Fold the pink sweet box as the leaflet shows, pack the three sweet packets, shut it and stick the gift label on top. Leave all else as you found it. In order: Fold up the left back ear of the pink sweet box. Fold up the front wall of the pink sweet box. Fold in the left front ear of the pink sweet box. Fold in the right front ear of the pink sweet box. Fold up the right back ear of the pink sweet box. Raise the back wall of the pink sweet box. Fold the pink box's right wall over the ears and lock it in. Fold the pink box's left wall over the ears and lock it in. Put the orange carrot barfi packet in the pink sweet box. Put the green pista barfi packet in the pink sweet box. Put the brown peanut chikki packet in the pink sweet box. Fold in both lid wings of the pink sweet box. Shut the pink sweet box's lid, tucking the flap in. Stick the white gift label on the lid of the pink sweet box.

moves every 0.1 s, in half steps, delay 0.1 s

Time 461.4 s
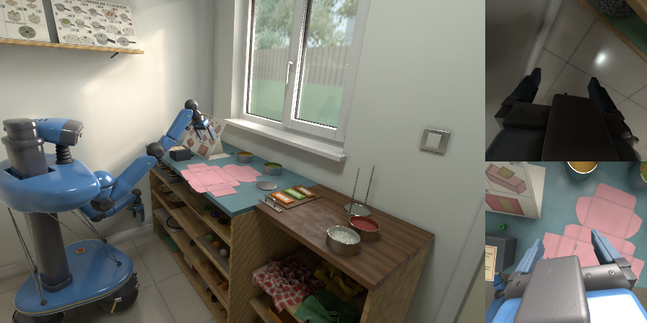C520 R449602640538588529581484444094e384609590 L301795706500600500585500447094e259746639

hold
R500498500e500498500 L500498500
R500492500e500492500 L500492500
R500484500e500486500 L500484500e500486500
R498476500e500478500 L500476500e500478500
R500470500e500472500 L500470500e500470500
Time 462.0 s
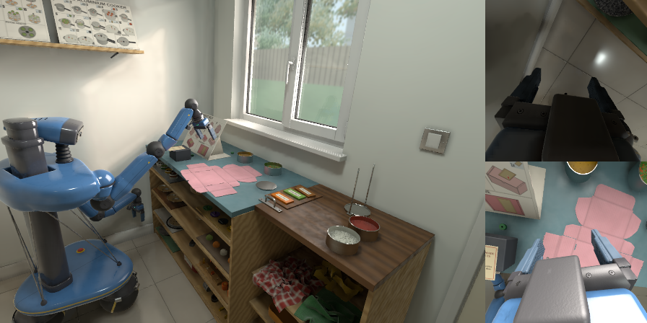C520 R449600640538588529581484444094e384607589 L301793706500600500585500447094e259744639

R500464500e502466502 L500464500e500464500
R500458500e495452495 L500458500e500460500
R500452500e485436487 L500452500e500460500
R498444498e488442492 L500446500e500458500
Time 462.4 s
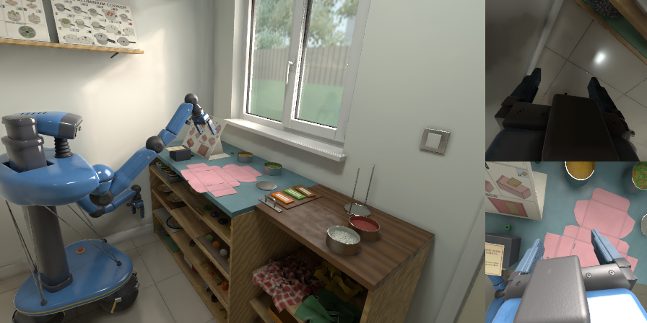C520 R449593640538588529581484444094e383599589 L301785706500600500585500447094e259736639

R500448498e498454498 L500450500e500458500
R502454502e500458500 L500456500e500458500
R502454502e500458500 L500456500e500458500
R500454500e500458500 L500456500e500458500
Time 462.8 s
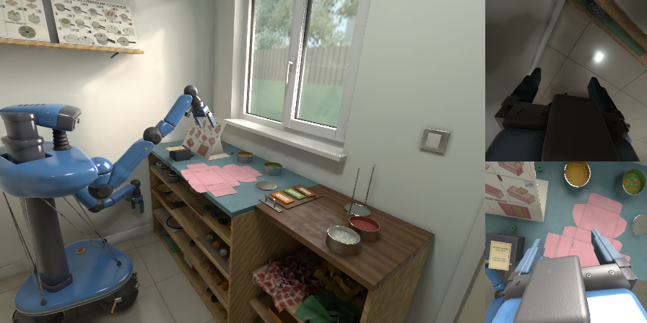C520 R449580640538587530581483444094e382584588 L301772706500600500585500447094e259724639

R500454500e500458500 L500458500e500458500
R500456500e500458500 L500458500e500458500
R500452500e500458500 L500454500e500458500
R500454500e500458500 L500456500e500458500
